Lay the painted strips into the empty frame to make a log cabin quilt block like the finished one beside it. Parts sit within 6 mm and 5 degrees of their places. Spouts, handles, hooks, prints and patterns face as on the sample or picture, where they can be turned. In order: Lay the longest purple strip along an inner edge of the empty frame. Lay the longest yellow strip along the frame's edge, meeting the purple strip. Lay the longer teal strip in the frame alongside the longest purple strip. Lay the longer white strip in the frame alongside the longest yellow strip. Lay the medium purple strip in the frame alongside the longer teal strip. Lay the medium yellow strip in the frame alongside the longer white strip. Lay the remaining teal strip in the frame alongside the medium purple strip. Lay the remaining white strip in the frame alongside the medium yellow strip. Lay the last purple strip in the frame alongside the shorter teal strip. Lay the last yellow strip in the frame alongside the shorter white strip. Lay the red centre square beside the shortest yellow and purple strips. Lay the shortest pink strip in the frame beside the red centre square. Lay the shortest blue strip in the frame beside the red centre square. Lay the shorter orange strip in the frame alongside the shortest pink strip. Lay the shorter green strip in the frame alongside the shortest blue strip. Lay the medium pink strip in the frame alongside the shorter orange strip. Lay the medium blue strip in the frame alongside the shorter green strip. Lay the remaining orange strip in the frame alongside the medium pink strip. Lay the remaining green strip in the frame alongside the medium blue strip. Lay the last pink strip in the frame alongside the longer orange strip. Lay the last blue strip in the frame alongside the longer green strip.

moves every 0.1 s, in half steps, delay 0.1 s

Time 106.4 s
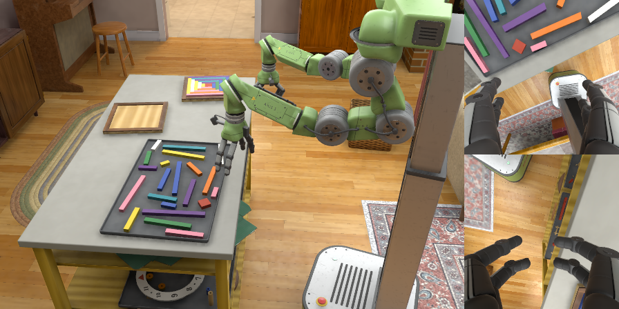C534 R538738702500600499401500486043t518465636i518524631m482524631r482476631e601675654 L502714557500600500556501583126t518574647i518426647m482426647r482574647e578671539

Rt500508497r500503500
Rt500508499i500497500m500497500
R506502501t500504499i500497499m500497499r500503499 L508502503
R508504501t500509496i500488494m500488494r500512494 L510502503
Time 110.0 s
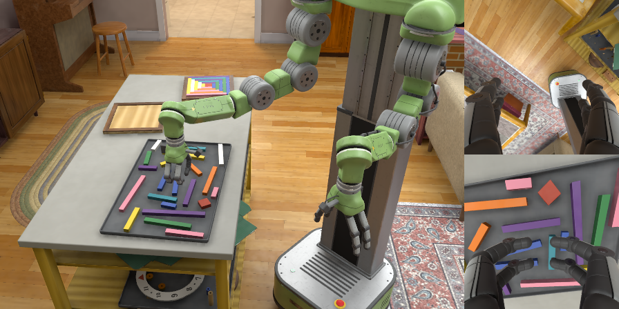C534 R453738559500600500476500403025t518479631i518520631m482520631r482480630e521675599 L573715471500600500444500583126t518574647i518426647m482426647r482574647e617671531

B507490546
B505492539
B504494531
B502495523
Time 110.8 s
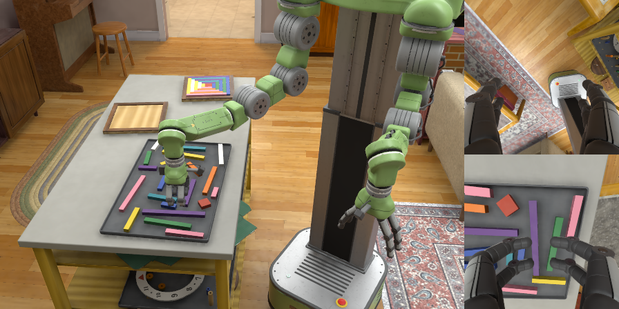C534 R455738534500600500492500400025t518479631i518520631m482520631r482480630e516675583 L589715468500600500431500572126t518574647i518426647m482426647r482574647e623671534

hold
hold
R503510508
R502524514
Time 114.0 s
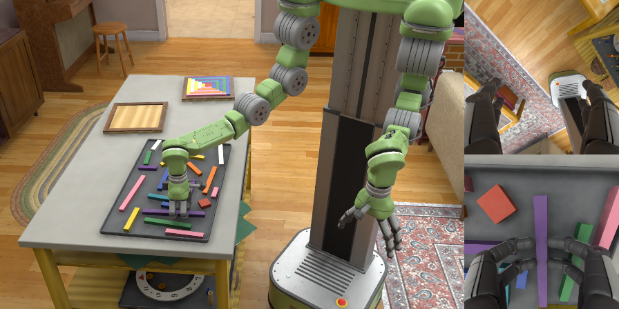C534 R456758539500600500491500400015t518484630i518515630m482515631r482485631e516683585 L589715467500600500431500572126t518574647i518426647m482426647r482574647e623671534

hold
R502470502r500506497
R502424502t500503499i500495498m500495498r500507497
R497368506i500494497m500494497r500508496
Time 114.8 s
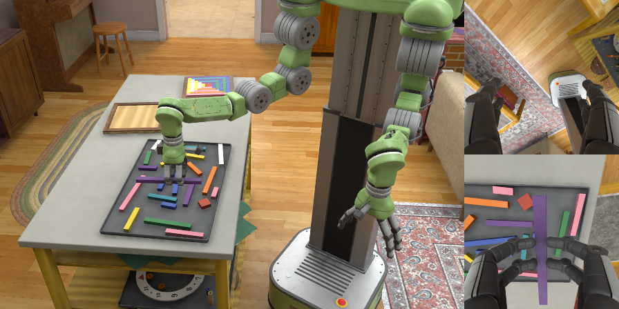C534 R454721544499600499492499400012t518485630i518514630m482514630r482486630e517672588 L589715467500600500431500572126t518574647i518426647m482426647r482574647e623671534

R452394606502498498500
R448438619502496500500
R446472623502496500500
R446492623502496500500
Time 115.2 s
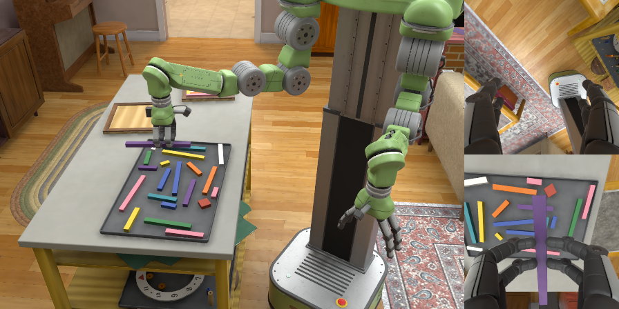C534 R444702566500600499495499400012t518485630i518514630m482514630r482486630e513660595 L589715467500600500431500572126t518574647i518426647m482426647r482574647e623671534

R448496621500496500500
R448498621500496500500
R448498621502496502500e463482541
R450498619502496502500e461480543
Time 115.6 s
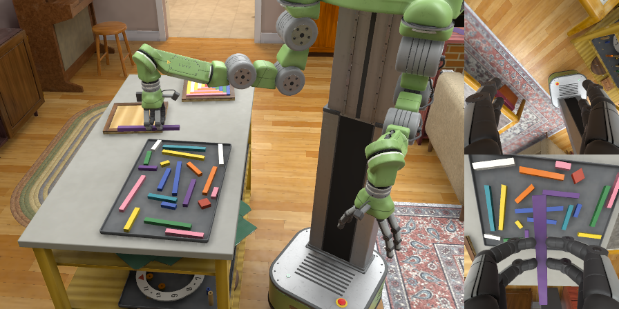C534 R432702591501600499497499400012t518485630i518514630m482514630r482486630e507657604 L589715468500600500431500572126t518574647i518426647m482426647r482574647e623671534

R450498619e457488543
R450498619500498502500e453492546
R448498621502496502500e451486548
R451496613502496502500
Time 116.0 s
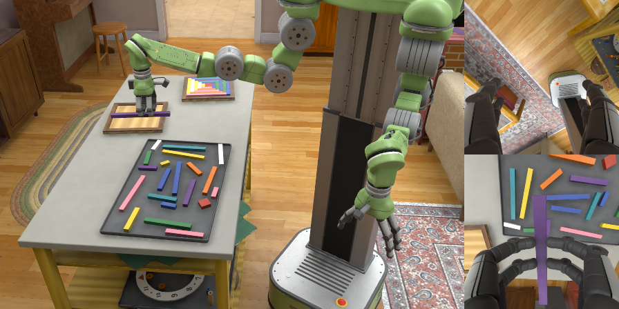C534 R421702616501600499500499400012t518485630i518514630m482514630r482486630e498654613 L589715468500600500431500572126t518574647i518426647m482426647r482574647e623672534

R456496604500496502500
R465496583
R477496561
R488496534
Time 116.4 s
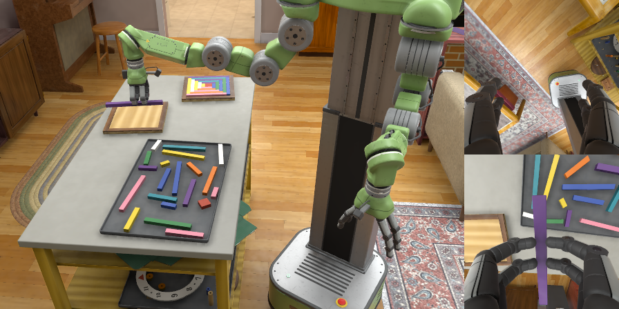C534 R412702636501600499502499400012t518485630i518514630m482514630r482486630e488649623 L589715468500600500431501572126t518574647i518426647m482426647r482574647e623672534

R495496513
hold
R502498498502498502500
hold
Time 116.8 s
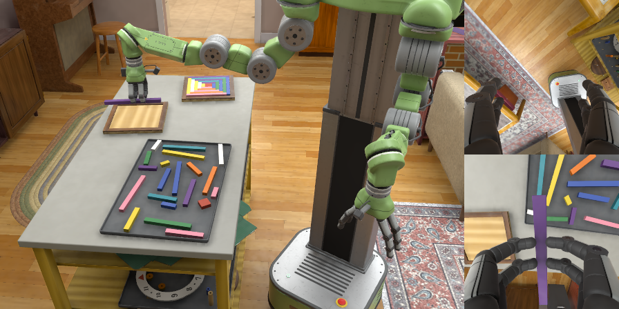C534 R411702639500600499502499400012t518485630i518514630m482514630r482486630e486648625 L589715467500600500431501572126t518574647i518426647m482426647r482574647e623672534

hold
B498498500
B493492500
B485485500
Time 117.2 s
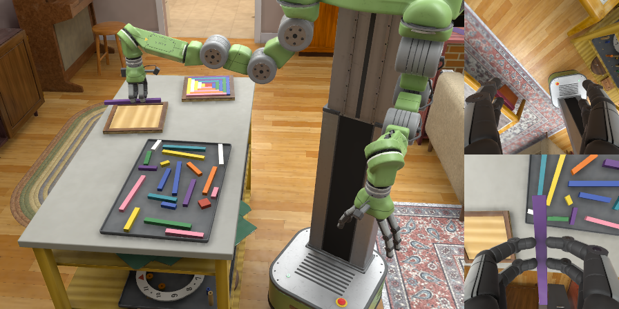C534 R411702639500600500503500400012t518485630i518514630m482514630r482486630e487648626 L589715468500600500431500572126t518574647i518426647m482426647r482574647e623672535

B477477500
R501500512 B469470499
B463463499
B458459499
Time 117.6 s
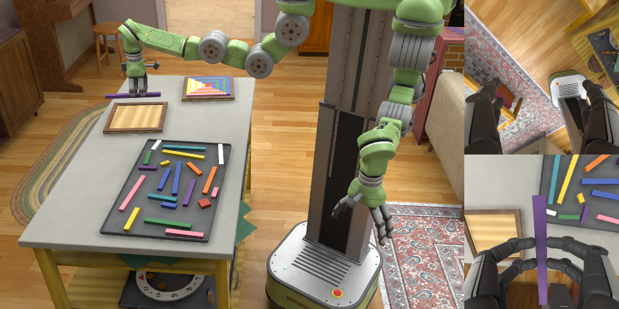C534 R409702653500600500503500400012t518485630i518514630m482514630r482486630e485648638 L587715482500600500431500573126t518574647i518426647m482426647r482574647e621672547

B455455499
B452452499
B450451499
Rm500493497r500509495 B450451499
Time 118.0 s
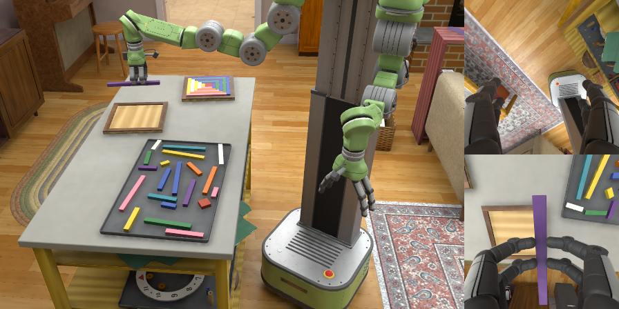C534 R404702681500600500502500400012t518485630i518514630m482514630r482486630e480648664 L581715509500600500431501573126t518574647i518426647m482426647r482574647e616672572

B451452499
B454453499
B457457499
B462462499
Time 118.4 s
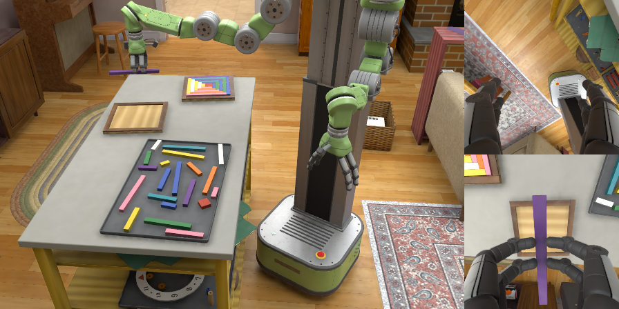C534 R400702710500600500502500400012t518485630i518514630m482514630r482486630e476648692 L577714538500600499432501573126t518574647i518426647m482426647r482574647e612672601

B467468499
B474475499
B482482499
R505496495 B490489500
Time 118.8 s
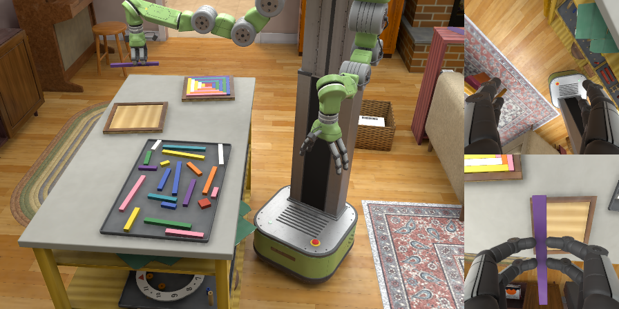C534 R397702729500600500502500400012t518485630i518514630m482514630r482486630e473648712 L574714556500600499432501573126t518574647i518426647m482426647r482574647e608672620

hold
hold
hold
hold
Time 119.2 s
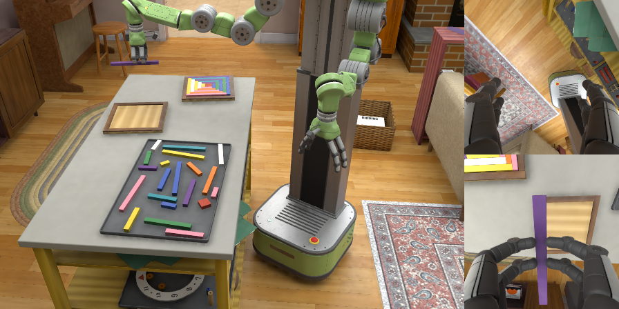C534 R397702730500600500502500400012t518485630i518514630m482514630r482486630e472648716 L573715557500600500432501573126t518574647i518426647m482426647r482574647e608672624

hold
hold
Re494510503
hold
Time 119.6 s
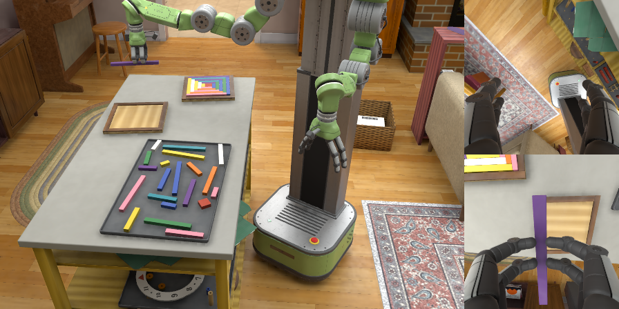C534 R397702731500600500502500400012t518485630i518514630m482514630r482486630e472648716 L573715558500600499432501573126t518574647i518426647m482426647r482574647e608672624

hold
hold
hold
R504502502 L502504502
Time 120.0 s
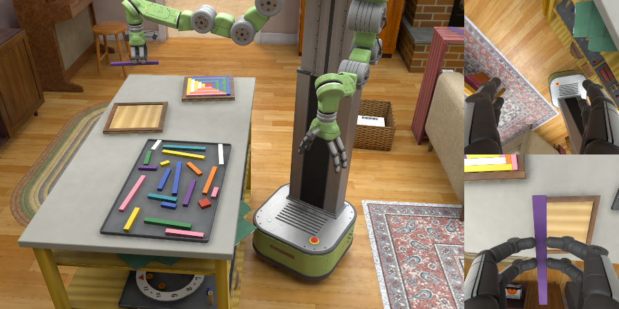C534 R396702730500600500502500400012t518485630i518514630m482514630r482486630e472649716 L573715557500600500432501573126t518574647i518426647m482426647r482574647e608672624

R504514504e498516500 L502514502e500516500
R502528502e498530500 L502528502e500530498
R502540500e498540500 L504542502e500540500
R502548498e498546500 L502550500e500546500
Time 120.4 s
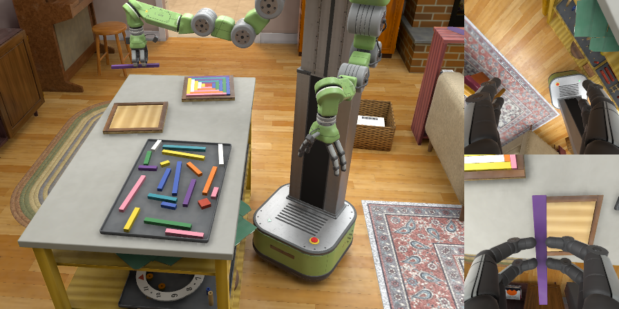C534 R396707730500600500502500400012t518485630i518514630m482514630r482486630e472652716 L573719558500600499432501573126t518574647i518426647m482426647r482574647e608675624

R504550500e500548500 L504552500e500548500
R504544502e500546500 L502544500e500546500
R504540502e498544500 L504544502e500544500
R504542502e498544500 L502544502e500544498
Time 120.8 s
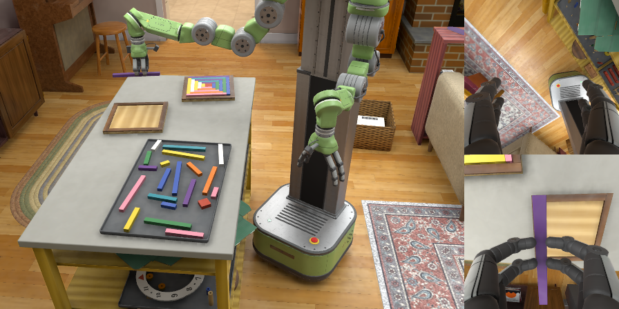C534 R396717730500600500502500400012t518485630i518514630m482514630r482486630e472662716 L573729557500600500432501573126t518574647i518426647m482426647r482574647e608684624

R504542500e498544500 L502544500e500544498
R502540500e498542500 L502540500e498544498
R502540500e498544500 L504542500e500544498
R502540500e498544500 L504542502e500544500
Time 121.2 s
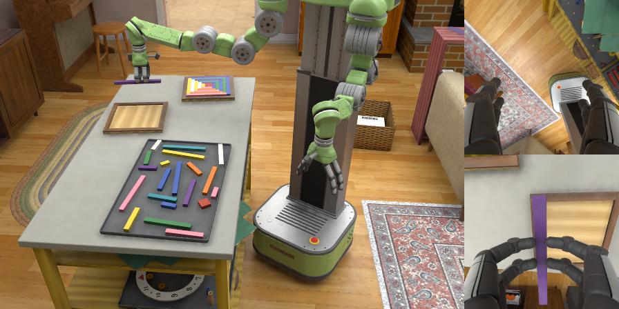C534 R396726730500600500502500400012t518485630i518514630m482514630r482486630e472671716 L573739557500600500432501573126t518574647i518426647m482426647r482574647e608694624

R504540500e498544500 L502542502e500542500
R504540502e498542500 L502542502e500542500
R504538502e498540500 L502542500e498542498
R502536500e498538500 L502538500e498540498
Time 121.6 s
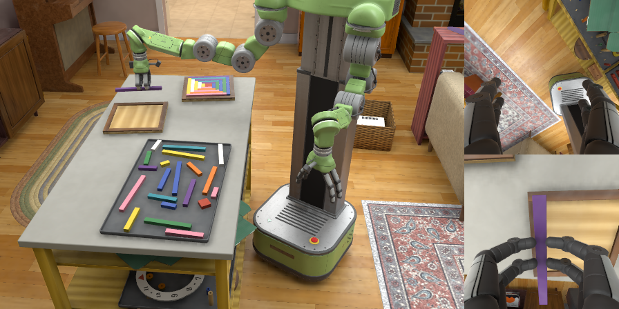C534 R397735730500600500502500400012t518485630i518514630m482514630r482486630e472680716 L573748558500600500432501573126t518574647i518426647m482426647r482574647e608703624

R502526500e498532500 L502528500e498534498
R502512500e498520500 L502514500e498522496
Le500510496
hold
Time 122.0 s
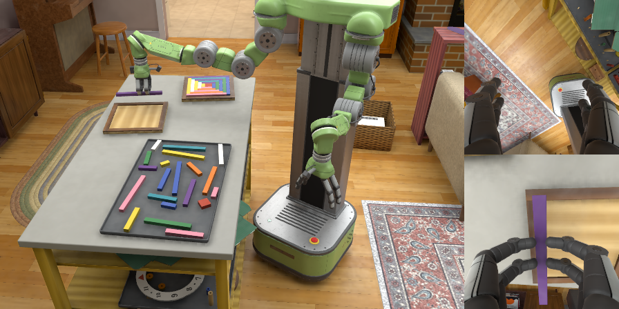C534 R396740730500600500502500400012t518485630i518514630m482514630r482486630e472687716 L573753557500600499432501573126t518574647i518426647m482426647r482574647e608710624

hold
hold
R504518498500500498500
R504534496499500494500e490526499 Le500498500
R504542496501500494500
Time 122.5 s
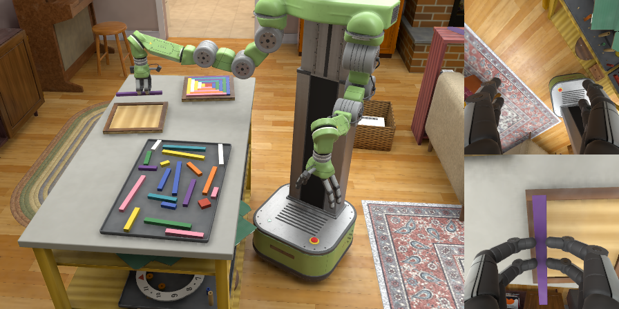C534 R397741730500600500502500400012t518485630i518514630m482514630r482486630e472687716 L573753557500600500432501573126t518574647i518426647m482426647r482574647e608710624

R502540498502500496500
R502538500
R502534500
R502522502
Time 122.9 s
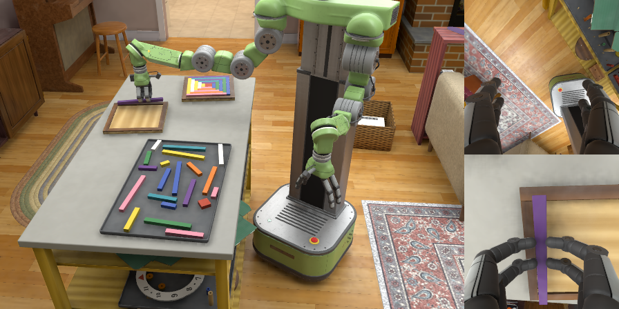C534 R397750729504600501502500400012t518485630i518514630m482514630r482486630e470693716 L573753557500600499432501573126t518574647i518426647m482426647r482574647e608710624

R498510502
R496502502
R496500502
R498502504500500502500
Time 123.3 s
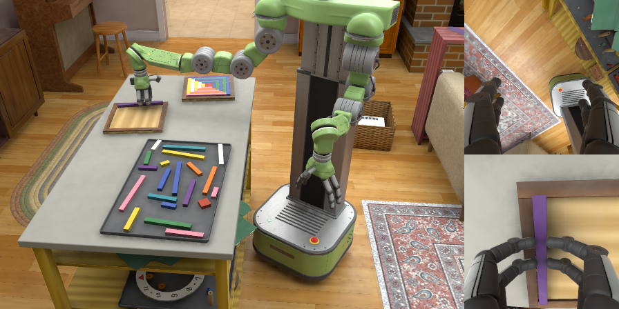C534 R396753730504600500502500400012t518485630i518514630m482514630r482486630e469694716 L573753557500600500432501573126t518574647i518426647m482426647r482574647e608710624

R502504504498500504500
R504506504499500506500
R504506504501502506500
hold
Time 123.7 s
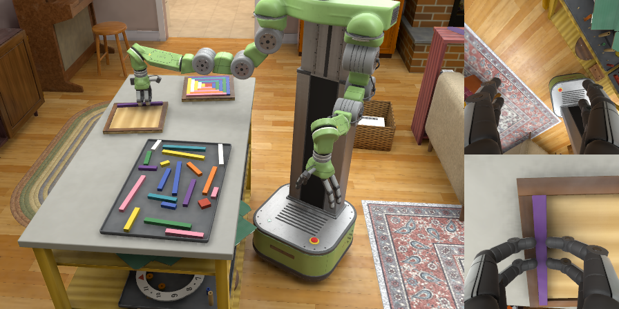C534 R395755730501600500502500400012t518486630i518514630m482514630r482486630e470696716 L573753557500600500432501573126t518574647i518426647m482426647r482574647e608710624

R502500502500500502500t500503498
R502500502
hold
Rt500502499i500494497m500495498r500507496
